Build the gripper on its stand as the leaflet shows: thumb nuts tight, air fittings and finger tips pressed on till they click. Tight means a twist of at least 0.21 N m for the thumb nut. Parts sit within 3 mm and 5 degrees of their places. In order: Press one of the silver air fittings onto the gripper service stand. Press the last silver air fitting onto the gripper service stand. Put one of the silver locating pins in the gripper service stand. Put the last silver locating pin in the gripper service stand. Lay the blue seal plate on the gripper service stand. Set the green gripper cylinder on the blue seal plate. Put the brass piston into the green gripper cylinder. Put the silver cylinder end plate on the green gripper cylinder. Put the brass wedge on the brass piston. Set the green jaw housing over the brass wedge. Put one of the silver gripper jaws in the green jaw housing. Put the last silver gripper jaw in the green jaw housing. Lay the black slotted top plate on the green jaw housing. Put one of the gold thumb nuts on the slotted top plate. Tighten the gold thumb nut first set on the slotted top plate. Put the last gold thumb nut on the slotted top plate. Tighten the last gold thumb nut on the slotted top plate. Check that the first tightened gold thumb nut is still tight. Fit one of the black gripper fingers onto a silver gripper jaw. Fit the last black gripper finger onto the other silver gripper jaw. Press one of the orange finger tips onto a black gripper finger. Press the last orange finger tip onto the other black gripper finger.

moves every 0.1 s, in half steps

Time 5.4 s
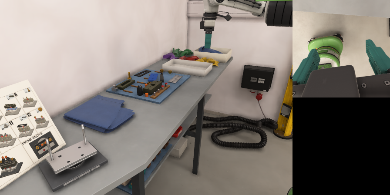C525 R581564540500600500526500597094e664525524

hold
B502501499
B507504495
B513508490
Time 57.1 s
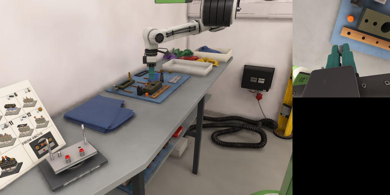C525 R506605531500600500500500600009e591532543

R448484405500492500500
R448484405500492500500
R448486405500492500500
R448486405498490499500
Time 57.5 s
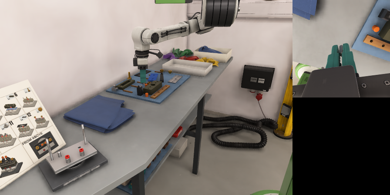C525 R494601511500600500494500600009e575535545

R448484405498490499500e402510500
R449484407500492500500e398506495
R449486405500492500500e396510488
R448486405500492500500e391510480
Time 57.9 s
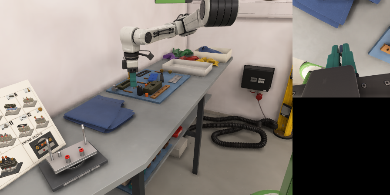C525 R483598490500600500488500599009e553537544

R447484406499492502500e393504475
R447484406499492502500
R448484405498490499500
R448486405498490499500
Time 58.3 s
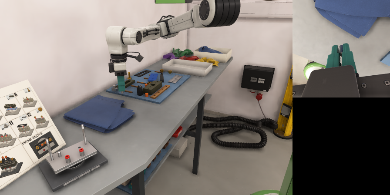C525 R471595470501600500481500598009e529538537

R449488405500492500500
R448488405499492502500e403492440
R448490405499492502500
R447492406500492500500
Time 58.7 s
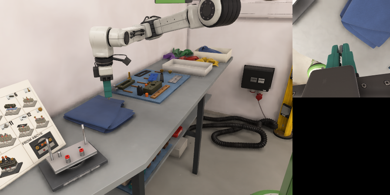C525 R460593450500600500475500597009e508537525

R448494405500492500500
R448494405499492502500
R448496405499490502500e432490417
R448500405500490500500e439488415
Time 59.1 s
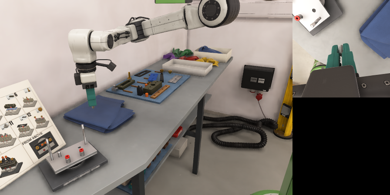C525 R449592430501600501469500595009e492537507

R447504406499492502500e446496410
R452514412498492501500e456500413
R457526424498494501500
R472544451499496502500
